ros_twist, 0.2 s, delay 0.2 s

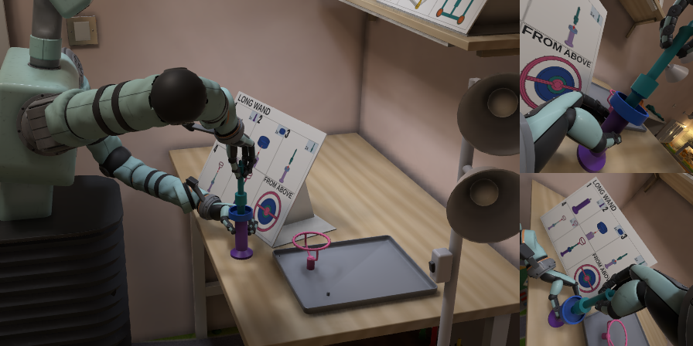R 455 -123 950, -2 -1 -100, 79 61 -2, 3, tips 12 31 104, 18 51 105, 3 43 104. L 457 -117 804, -1 -99 -17, -100 1 0, 23, tips 12 -21 104, 17 -56 105, 3 -56 105. Base. Camera 155 -1522 1555, 22 89 -39, 97 -24 0

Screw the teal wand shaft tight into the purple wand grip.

right_twist: {linear: {x: 0.001, y: 0.000, z: 0.002}, angular: {x: 0.04, y: -0.01, z: -2.07}}
right_gripper: {position: 0.000}
right_thumb: {thumb_x: 0.000, thumb_y: 0.000, thumb_z: 0.000}
right_index: {index_x: 0.000, index_y: 0.000, index_z: 0.000}
right_middle: {middle_x: 0.000, middle_y: 0.000, middle_z: 0.000}
left_twist: {linear: {x: 0.000, y: 0.000, z: 0.000}, angular: {x: 0.00, y: 0.00, z: 0.00}}
left_gripper: {position: 0.008}
left_thumb: {thumb_x: 0.000, thumb_y: 0.000, thumb_z: 0.000}
left_index: {index_x: 0.000, index_y: 0.000, index_z: 0.000}
left_middle: {middle_x: 0.000, middle_y: 0.000, middle_z: 0.000}
cmd_vel: {linear: {x: 0.000, y: 0.000}, angular: {z: 0.00}}
